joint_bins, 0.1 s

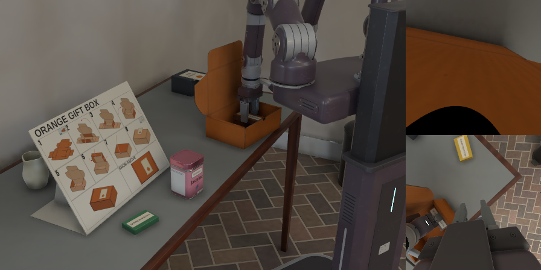R joints -10 13 49 103 24 -10 -7, 445 -135 942, 41 1 -91, -10 -99 -5, 34. L joints -21 57 16 94 1 12 39, 422 48 817, 0 0 -100, 32 -95 0, 53. Torso joints 777. Base. Camera -974 1167 1579, 76 -49 -43, -55 -84 0

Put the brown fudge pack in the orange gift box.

128 128 128 128 128 128 128 91 128 132 128 125 128 127 128 135 128 128 128 128
